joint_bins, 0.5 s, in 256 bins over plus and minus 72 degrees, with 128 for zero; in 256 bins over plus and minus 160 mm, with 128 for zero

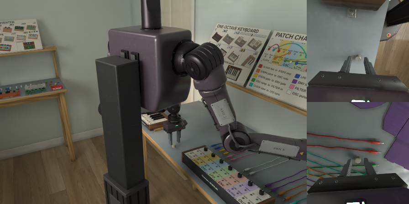R joints 16 12 44 63 17 -82 13, 400 -562 37, 0 0 -100, -97 -26 0, 38. L joints -17 7 -5 103 -45 -83 -53, 332 173 37, 0 0 -100, -97 25 0, 38. Torso joints 890. Base. Camera -609 -791 804, 60 71 -37, 76 -65 -4

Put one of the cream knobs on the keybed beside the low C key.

129 128 128 127 128 128 128 89 128 128 128 128 128 128 128 87 128 128 128 128
